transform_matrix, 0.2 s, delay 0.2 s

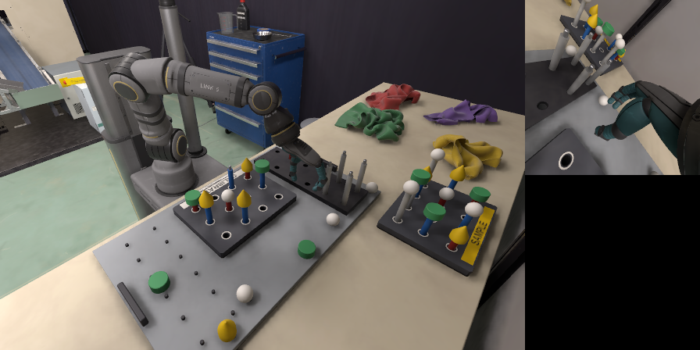R 513 124 107, -1 0 -100, 97 23 -1, 45, tips 13 11 105, 20 68 105, 5 68 105. Base. Camera 799 -297 514, -57 55 -61, 70 71 -1
matrix: -0.228 0.974 -0.013 0.513 0.974 0.228 0.000 0.124 0.003 -0.013 -1.000 0.107; gripper: 0.045; thumb: 0.013 0.011 0.105; index: 0.020 0.068 0.105; middle: 0.005 0.068 0.105
base: 0.000 0.000 0.000

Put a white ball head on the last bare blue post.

matrix: -0.259 0.966 -0.001 0.592 0.966 0.259 0.000 0.139 0.000 -0.001 -1.000 0.058
